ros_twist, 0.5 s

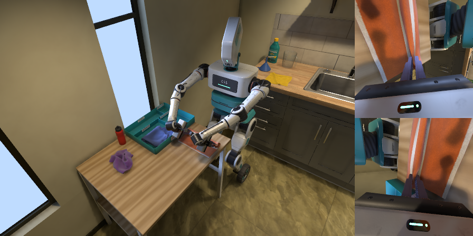R 434 -108 38, -69 1 -73, 73 0 -69, 11. L 434 102 36, -69 0 -72, -72 0 69, 9. Base. Camera 1356 675 1132, -56 -55 -62, -65 75 -7

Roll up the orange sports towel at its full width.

right_twist: {linear: {x: 0.000, y: 0.000, z: -0.001}, angular: {x: 0.00, y: 0.00, z: 0.01}}
right_gripper: {position: 0.023}
left_twist: {linear: {x: 0.000, y: -0.002, z: -0.001}, angular: {x: 0.00, y: 0.00, z: -0.01}}
left_gripper: {position: 0.022}
cmd_vel: {linear: {x: 0.000, y: 0.000}, angular: {z: 0.000}}
